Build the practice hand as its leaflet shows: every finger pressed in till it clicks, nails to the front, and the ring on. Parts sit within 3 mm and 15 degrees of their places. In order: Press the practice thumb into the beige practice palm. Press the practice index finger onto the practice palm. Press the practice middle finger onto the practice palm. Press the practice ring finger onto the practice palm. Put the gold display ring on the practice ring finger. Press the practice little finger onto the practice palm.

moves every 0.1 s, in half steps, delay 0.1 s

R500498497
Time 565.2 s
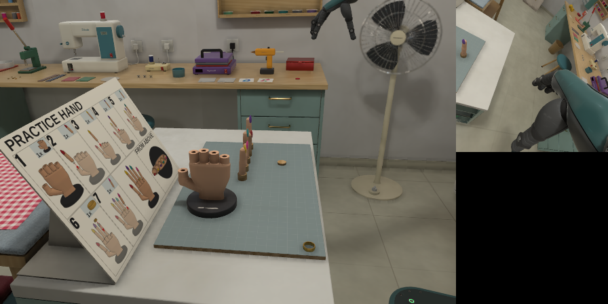C524 R580536548499600499408500538096t515488623i521606624m504606625r487607622l472604602e681472565

B501503502
B505511505
R501500494 B510523511
B514534517
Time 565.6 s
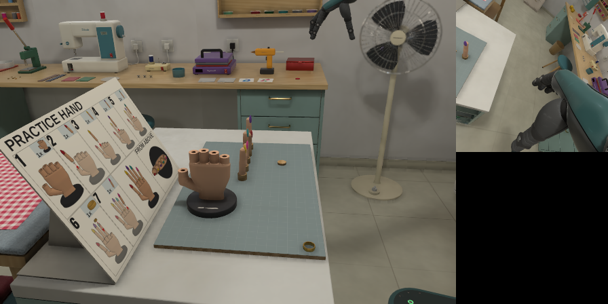C524 R578535546499600499407500537096t515488623i521606624m504606625r487607622l472604602e679472563

B518544522
B521552525
B523558528
B524562530
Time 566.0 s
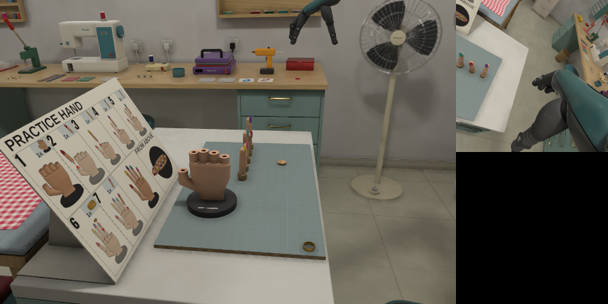C524 R558536524499600499405500531096t515488623i521606624m504606625r487607622l472604602e659471550

B525563531
B525562530
B523558529
B521553526
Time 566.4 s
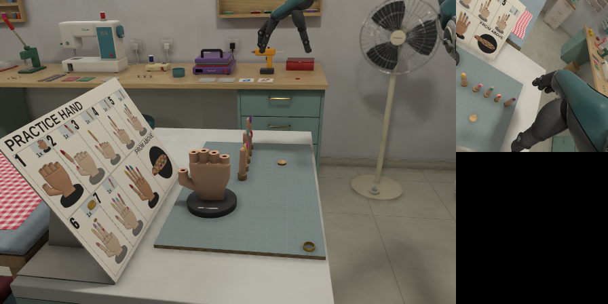C524 R533536492500600499403500522096t515488623i521606624m504606625r487607622l472604602e633472528

B518546523
B515537518
B511527513
B507516508
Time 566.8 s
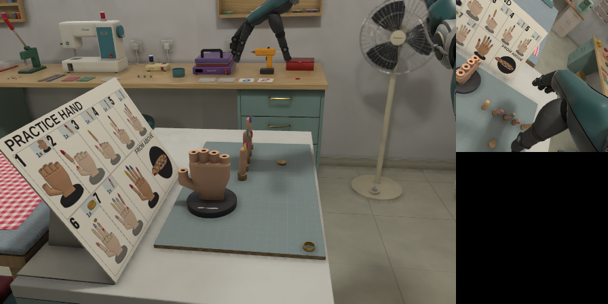C524 R516536467500600499401500516096t515488623i521606624m504606625r487607622l472604602e611472507

hold
hold
hold
hold
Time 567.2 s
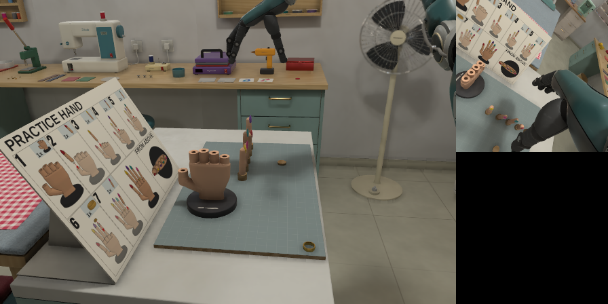C524 R516536467499600499401500515096t515488623i521606624m504606625r487607622l472604602e610472506

hold
hold
hold
hold
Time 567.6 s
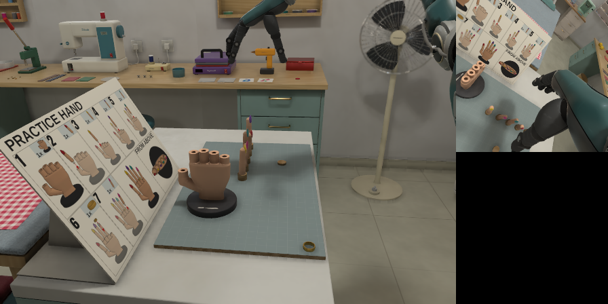C524 R515536466500600499401500515096t515488623i521606624m504606625r487607622l472604602e609472506

hold
Ri499500500m500496500
Ri497500500m500476497r500484501l500495502
Ri496500500m501450480r500456492l502471507
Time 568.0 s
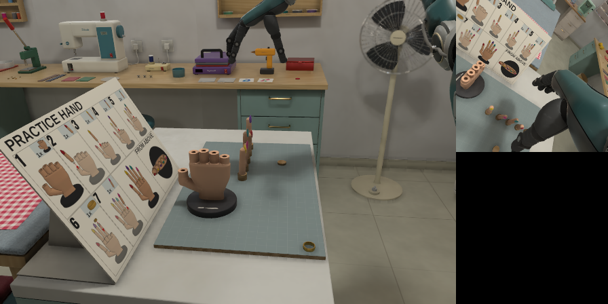C524 R515536466500600499401500515096t515488623i520606624m504603625r487606622l472604602e609472506

Ri495500500m502446456r502439465l506443491
Rm502468457r503454448l507443463
Rm501489475l504469455
Rr501497482l500493469
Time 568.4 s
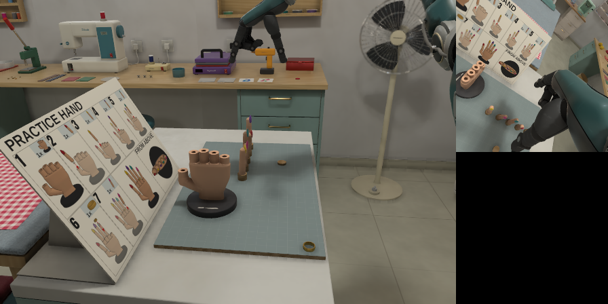C524 R515536466500600499401500515072t515488623i515605624m506545581r490540579l479539581e609472506

Rm500499495l500500490
Rr500501496l501501495
Rr500501496
Rr500500498l501500498
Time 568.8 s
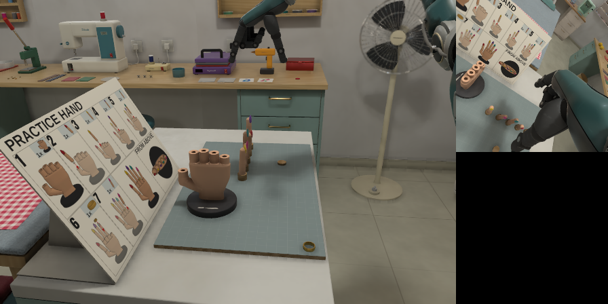C524 R515536466500600499401500515072t515488623i515605624m506544574r490540568l479539560e609472506

Rt500501500i500496501r500500499
R501504507t500506502i500488502
R498512523t500511501i500483497
R497520537t500514500i500486494l500501500
R496524545t500511497i500489487
